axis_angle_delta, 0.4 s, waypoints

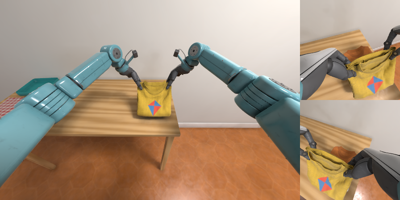R 663 -97 178, -40 48 -78, 90 4 -44, 2, tips 15 36 126, 21 53 126, 6 54 126. L 656 52 177, -36 -51 -78, -90 -4 44, 2, tips 15 -37 125, 21 -53 126, 6 -54 126. Base. Head 0 43. Camera 174 0 530, 73 0 -68, 0 -100 0

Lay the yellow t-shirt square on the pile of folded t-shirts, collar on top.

right position: 0.7 0.0 -0.5; rotation: 0.06 1.00 -0.04 1.8; gripper: 0.0; thumb: 0.5 4.5 -2.4; index: -0.3 -2.7 -1.4; middle: -0.1 -1.6 -0.9
left position: 0.8 0.0 -0.5; rotation: -0.04 0.99 0.10 1.7; gripper: 0.0; thumb: 0.6 -4.2 -2.3; index: -0.2 2.6 -1.5; middle: -0.1 1.6 -0.9
base: 0.0 0.0 0.0
head: 0.1 0.0
